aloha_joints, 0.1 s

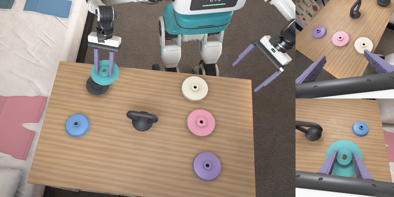R joints -34 61 67 133 -109 101 31, 341 -504 174, 49 -17 -85, -33 -95 0, 50. L joints 67 35 -35 113 -96 99 2, 466 88 241, 25 -52 -82, -90 -44 0, 128. Torso joints 307. Camera 920 -370 1229, -37 4 -93, 11 99 0
[1.165, 0.614, -0.605, 1.965, -1.669, 1.736, 0.027, 1.00, -0.595, 1.061, 1.168, 2.321, -1.898, 1.759, 0.533, 0.39, 0.307]

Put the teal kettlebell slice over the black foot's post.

[1.163, 0.617, -0.603, 1.968, -1.668, 1.736, 0.027, 1.00, -0.633, 1.055, 1.199, 2.294, -1.965, 1.770, 0.601, 0.31, 0.307]
